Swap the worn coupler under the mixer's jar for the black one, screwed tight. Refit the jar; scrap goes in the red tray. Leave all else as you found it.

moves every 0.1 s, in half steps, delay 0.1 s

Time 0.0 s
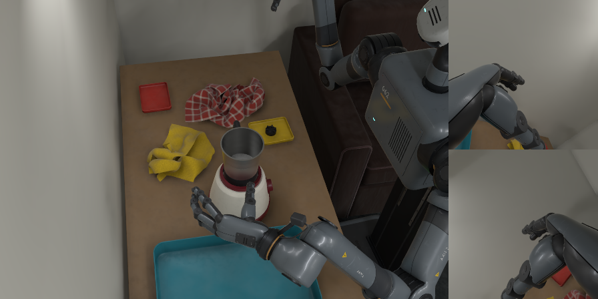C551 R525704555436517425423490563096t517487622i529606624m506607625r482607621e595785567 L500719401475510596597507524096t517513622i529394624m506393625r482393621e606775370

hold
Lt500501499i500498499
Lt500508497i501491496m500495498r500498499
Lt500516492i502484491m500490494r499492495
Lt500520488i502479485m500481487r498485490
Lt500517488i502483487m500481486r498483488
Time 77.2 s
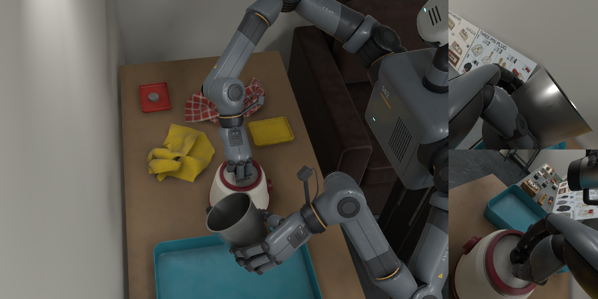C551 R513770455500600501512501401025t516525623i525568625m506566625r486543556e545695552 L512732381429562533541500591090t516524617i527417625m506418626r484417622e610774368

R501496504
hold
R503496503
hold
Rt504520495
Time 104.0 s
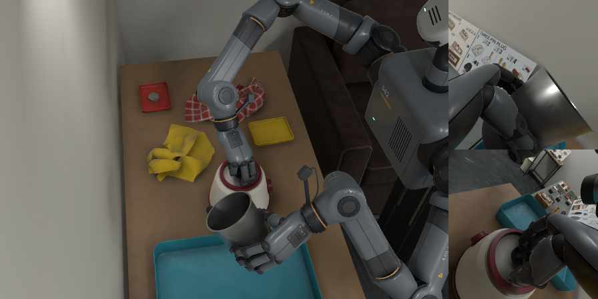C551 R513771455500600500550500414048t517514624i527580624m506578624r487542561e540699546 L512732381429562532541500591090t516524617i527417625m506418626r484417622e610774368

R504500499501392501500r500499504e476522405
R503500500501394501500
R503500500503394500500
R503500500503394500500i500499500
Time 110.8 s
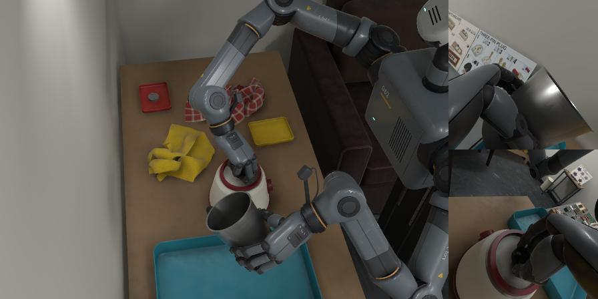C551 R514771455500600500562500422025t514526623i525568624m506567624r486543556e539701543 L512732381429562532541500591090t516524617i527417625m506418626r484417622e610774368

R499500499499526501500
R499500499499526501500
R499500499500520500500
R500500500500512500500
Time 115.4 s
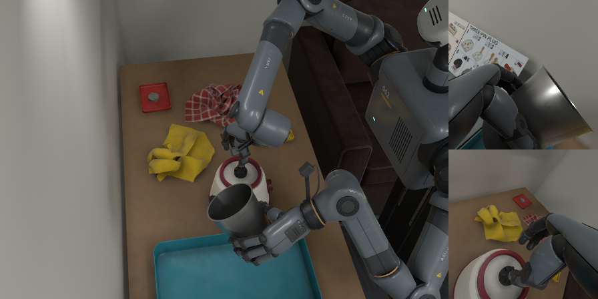C551 R508755459493600499455498589048t517514623i526579624m506579624r487540566e547679515 L511733389432560542550497586090t516524617i527417625m506418626r484417622e609776369

R432438553495506527500 L496510592515532507500
R432440556494506528500 L497510593517532509500e504524527
R431444558494506528500 L497512593518532510500
R428448557494504528500 L495512593518532513500
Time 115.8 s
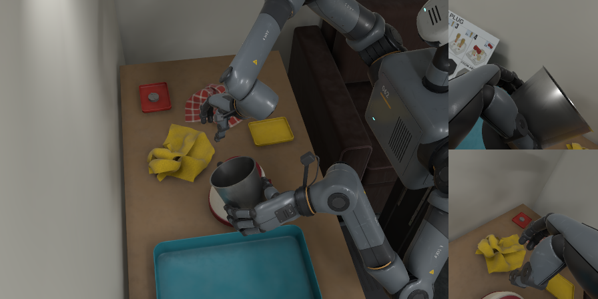C551 R492742470474596495459494591048t517514623i526579624m506579624r487540566e550674525 L510736409441551563569491572090t516524617i527417625m506418626r484417621e609781375

R425450557493504531500 L495512593519530515500
R425452560493506531500 L495514593519526515500
R425456560492506529500 L497514593519526518500
R425458557492504529500 L497516593521524519500
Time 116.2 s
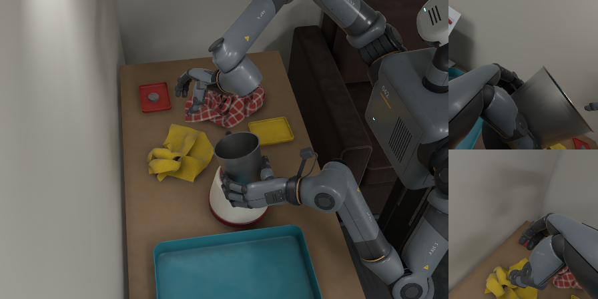C551 R475732483454588491464491593048t517514623i526579624m506579624r487540566e553672534 L509739430452536580584492554090t516524617i527417625m506418626r484417621e611787384

R432464553494504528500 L496520589524522519500
R442468547494502525500 L496528581522520518500
R452474537495502521500 L497542558515514513500
R464480529495502515500 L499552534510506507500e538516517
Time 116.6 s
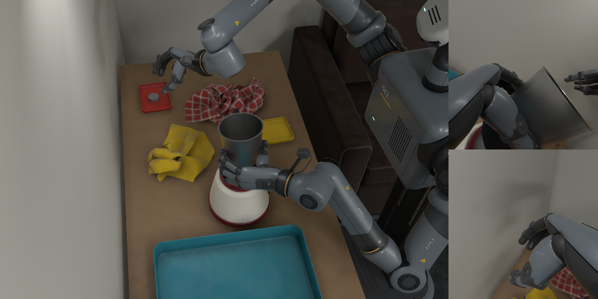C551 R460724494438577488468489594048t517514623i526579624m506579624r487540566e554673541 L509744449463518591592497539090t516524617i527417625m506418626r484417621e616793394

R480488514 L500550514506502503500
L501540504
R501498499501500501500 L503522500
hold
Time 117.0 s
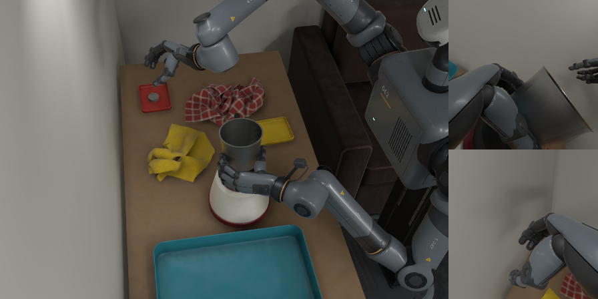C551 R456722496434574487470489595048t517514623i526579624m506579624r487540566e554674542 L509754452464514592593498537090t516524617i527417625m506418626r484417621e622796396

hold
hold
hold
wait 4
L500504500503500500500
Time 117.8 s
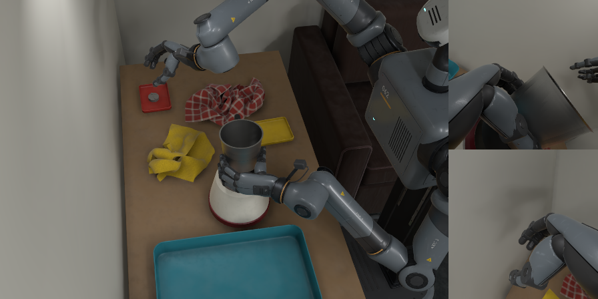C551 R456722496434574488470488595048t517514623i526579624m506579624r487540566e554673542 L509754452464514592593498537090t516524617i527417625m506418626r484417621e623796396

L497508500
L499510501
L500508500
L500508500
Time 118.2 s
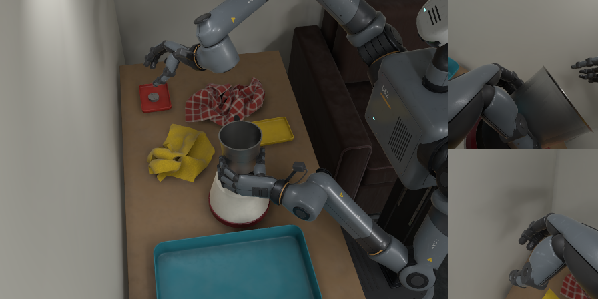C551 R456722496434574488470488595048t517514623i526579624m506579624r487540566e554673542 L508756452464513592593498537090t516524617i527417625m506418626r484417621e624796396

L501506501
L501504504
L500502506
L498502504504500502500
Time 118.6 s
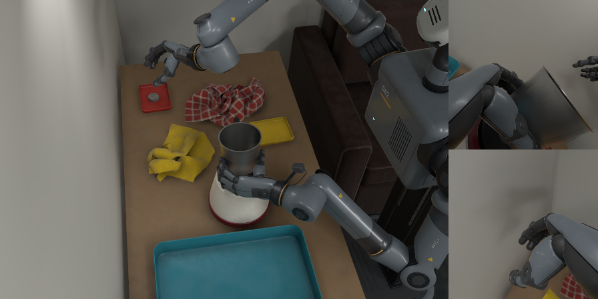C551 R456722496434574488470488595048t517514623i526579624m506579624r487540566e554673542 L508757453464513592593498537090t516524617i527417625m506418626r484417621e625796397

L500504500507500502500
L503508497508500503500
L502508496511500503500
L503510494511500503500
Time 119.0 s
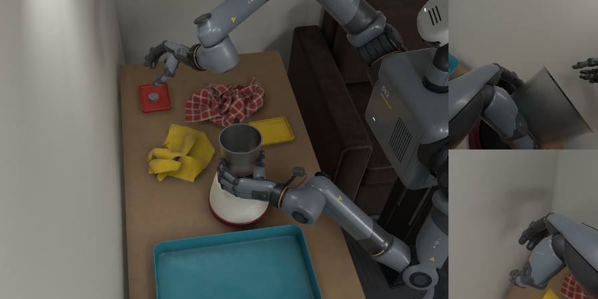C551 R456722496434574488470488595048t517514623i526579624m506579624r487540566e554673542 L508759452464509593593498537090t516524617i527417625m506418626r484417621e626797397

L503510494510500505500
L502508496508500503500
L503504497
hold
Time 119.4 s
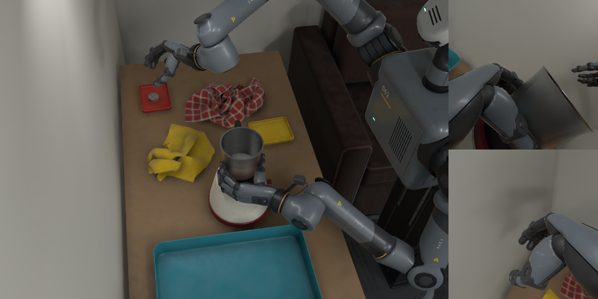C551 R456722496434574488470488595048t517514623i526579624m506579624r487540566e554673542 L509760451464502593593497536090t516524617i527417625m506418626r484417621e629797397

hold
Lt500477508i498525496m500515497r500506500
L500502500t500490504i499512499m500507499r500503500
Lt500499500i500499500m500501500r500499500
Lt500501500m500499500
Lt500502499i500499500m500499500r500499500
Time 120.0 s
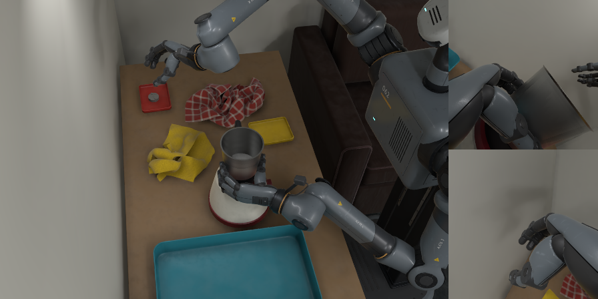C551 R456722496434574488470488595048t517514623i526579624m506579624r487540566e554673542 L509760451464502593593498536092t516524617i527415625m506416626r484415622e630797397

Lt500503498i500499500m500499500r500498500
Lt499505496i500499500m500498499r500497500
L499500501t500506495i501486499m500487498r499488499
Lt500507495i502479497m500478498r498476498
Lt500514487i503474492m500474494r498477495
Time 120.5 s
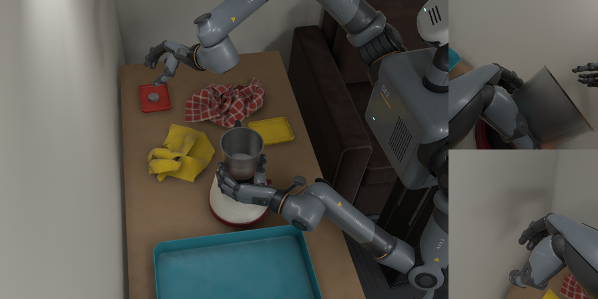C551 R456722496434574488470488595048t517514623i526579624m506579624r487540566e554673542 L509761451464502593593497536096t516525616i527410625m506411626r484410622e630797397

L502498496t500517485i502478490m500478492r498480493
L509492472t500519484i502483489m500479487r498480487
L520482445497500500500t500517485i502487491m500485490
L529472426489500497500t500505494i501492494m500491493r499492493
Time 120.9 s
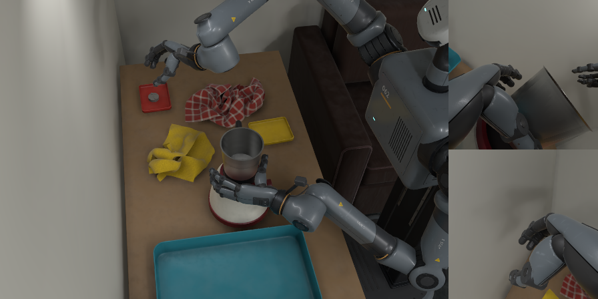C551 R456722497434574488470489595048t517514623i526579624m506579624r487540566e554673542 L510760449464502593593497537096t517533611i531381615m506381617r481381614e631796395

L533464422482500492500r500497497
L526462440473500489500t499502499m500499499r500499499
L515462464466500488500
L509464475465500486500
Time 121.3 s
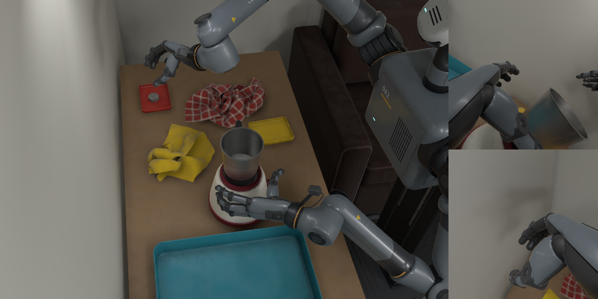C551 R456722496434574488470488595048t517514623i526579624m506579624r487540566e554673542 L516754434464515592593497537096t517537606i531373609m506372610r480373607e634789380

L509468478464500485500
L509470478464502485500t500501499
L509468478465502486500t500500499
L506470480468500489500t500499501e463438452
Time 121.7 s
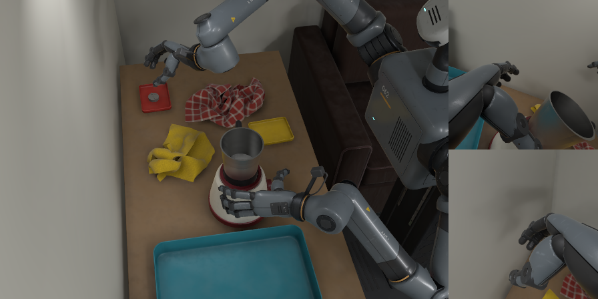C551 R456722496434574488470488595048t517514623i526579624m506579624r487540566e554673542 L518747429467543584593497538096t517536607i531373609m506372610r480372607e626779367

L505474485471500489500t500498502e466442461
L505480487476502489500
L505484490482502492500
L503492494489500497500t500499500
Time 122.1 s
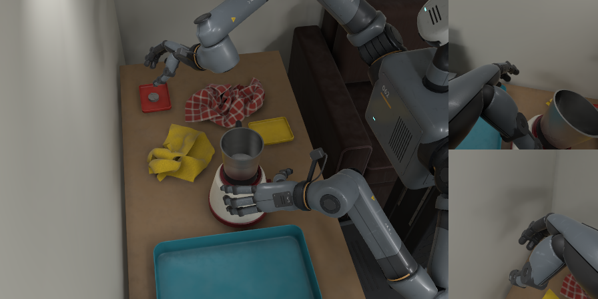C551 R456722496434574488470488595048t517514623i526579624m506579624r487540566e554673542 L519742425471562573592498538096t517535608i531373609m506372610r480372607e618767359

L501496499
hold
L500500500
hold
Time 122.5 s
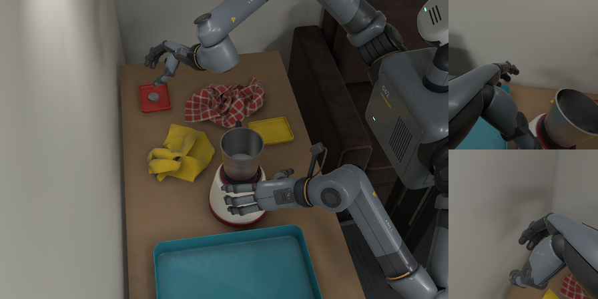C551 R456722496434574488470488595048t517514623i526579624m506579624r487540566e554673542 L520741424472566570592498538096t517534608i531373609m506372610r480372607e617765358

hold
hold
L500502500
hold
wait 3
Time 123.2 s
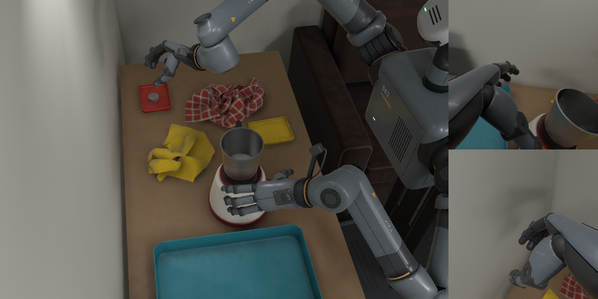C551 R456722496434574488470488595048t517514623i526579624m506579624r487540566e554673542 L520742424472566570592498538096t517534608i531373609m506372610r480372607e617765358

hold
hold
hold
hold
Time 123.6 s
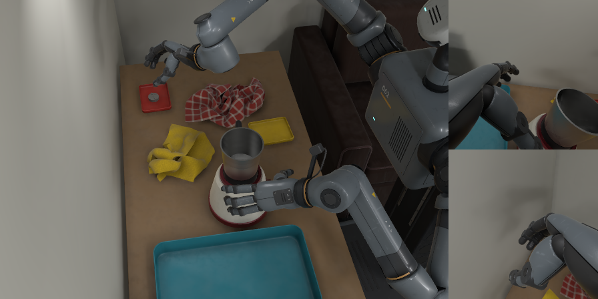C551 R456722496434574488470488595048t517514623i526579624m506579624r487540566e554673542 L520742424472566570592498538096t517534608i531373609m506372610r480372607e617765358

hold
hold
hold
hold
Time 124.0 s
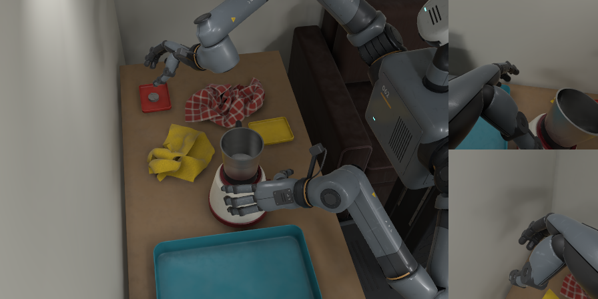C551 R456722496434574488470488595048t517514623i526579624m506579624r487540566e554673542 L520742424472566570592498538096t517534608i531373609m506372610r480372607e617765358

done
